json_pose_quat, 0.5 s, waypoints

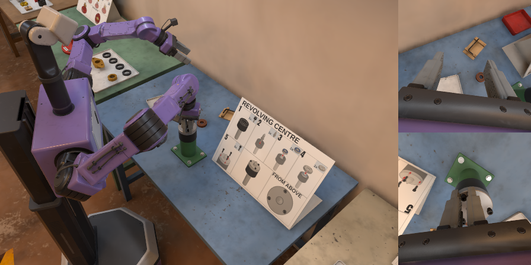R 456 1 977, 0 -1 -100, -92 39 -1, 13. L 529 315 1102, 75 -15 -65, -19 -98 0, 68. Base. Camera 281 -899 1883, 17 68 -71, 97 -25 -1
{"right": {"position": [0.456, 0.001, 0.977], "rotation": [0.000, -0.550, 0.835, -0.003], "gripper": 0.013}, "left": {"position": [0.529, 0.315, 1.102], "rotation": [0.041, 0.903, -0.087, 0.418], "gripper": 0.068}, "base": [0.000, 0.000, 0.000]}

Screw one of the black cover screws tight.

{"right": {"position": [0.457, -0.003, 0.977], "rotation": [0.001, -0.792, 0.611, -0.003]}, "left": {"position": [0.529, 0.314, 1.102]}}
